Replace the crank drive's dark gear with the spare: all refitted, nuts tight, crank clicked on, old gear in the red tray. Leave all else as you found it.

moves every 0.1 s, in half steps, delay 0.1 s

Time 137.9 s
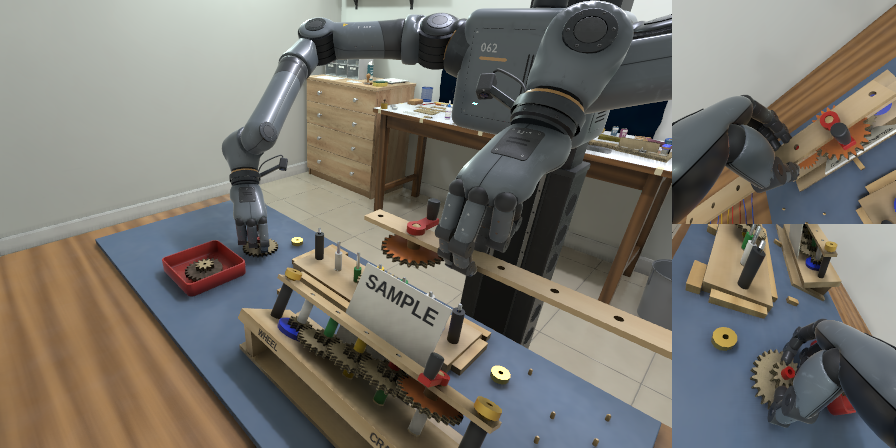C528 R460612436500600499523499403015t517524608i526568609m506544575r487540567e488514522 L538555341499600500573501568024t517473623i525432624m506432624r486457556e647497354

Rt501501498i500493497m500500497r500500497
Rt501506499i499491497
Rm500500497r500500497
Rt500508498i499490497m500500497r500500497
Rt501508498i499489496m500500497r500500497
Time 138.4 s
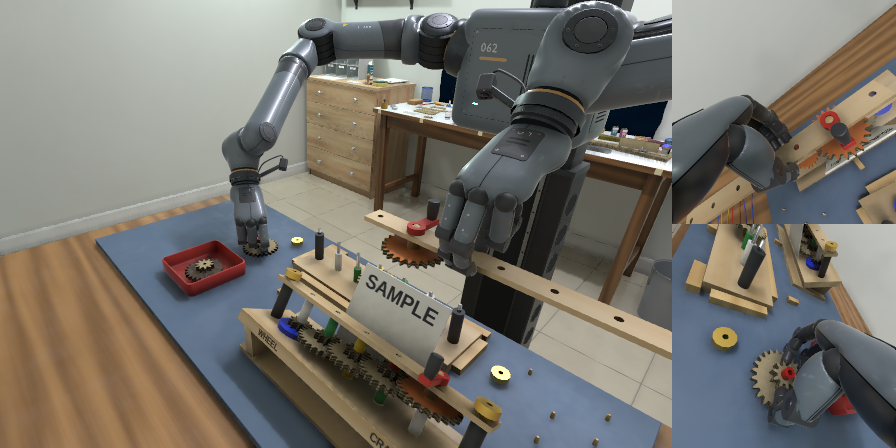C528 R460612436500600499523499403016t517523608i526567609m506544571r487540563e488514521 L538555340499600500573501568024t517473623i525432624m506432624r486457556e647497354

Rm500500497r500500497
R500500500t501508497m500500497r500500497
R500494500
R508478494499502501500m500500497r500501497
R521452484499504501500
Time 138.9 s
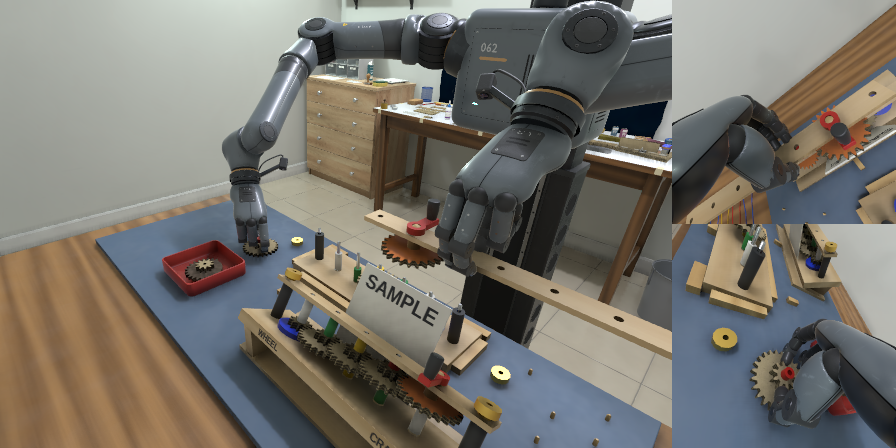C528 R460611436500600499523499403015t517523608i526567609m506544567r487540559e488512522 L537555340499600500573501568024t517473623i525432624m506432624r486457556e647497354

R540434474500506500500
R551426466500508500500m500501498r500501499e504444504
R561430462500508500500
R566438456500510500500
R573456452501512499500
